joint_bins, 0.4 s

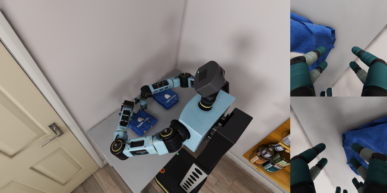R joints 67 9 -83 78 54 -78 -97, 524 40 91, 27 9 -96, -94 24 -24, 52, tips 19 -34 131, 19 34 131, -19 34 131, -19 -34 131. L joints 54 47 -69 103 54 -76 -98, 522 181 91, 30 -6 -95, 84 49 23, 52, tips 19 34 131, 19 -33 131, -19 -33 131, -19 33 131. Torso joints 742. Base. Camera -90 547 1146, 47 -44 -76, -69 -72 -2

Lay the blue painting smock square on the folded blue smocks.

122 126 135 126 129 120 161 121 128 128 128 128 128 128 128 128 128 128 128 128 124 126 132 125 132 121 154 121 128 128 128 128 128 128 128 128 128 128 128 128 128 128 128 128
